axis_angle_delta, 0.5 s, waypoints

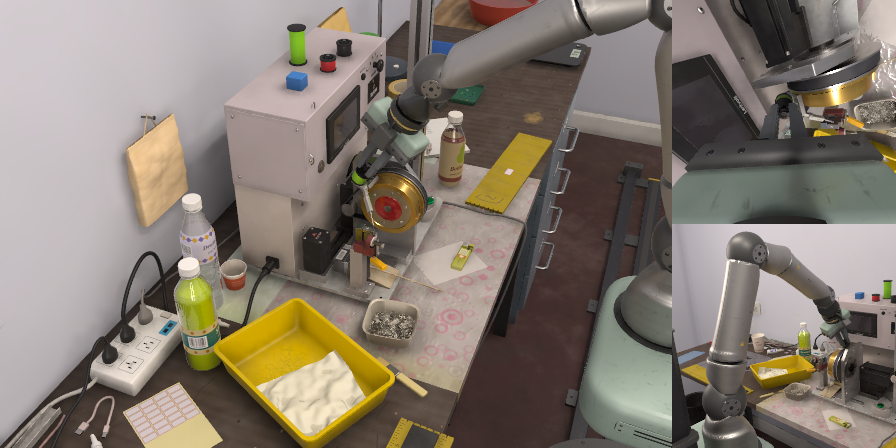R 581 2 230, 51 1 -86, -83 27 -49, 14. Camera 156 1010 923, 35 -72 -60, -90 -43 -2

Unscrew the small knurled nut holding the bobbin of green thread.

rotation: -0.50 -0.01 0.86 32.4; gripper: 0.0
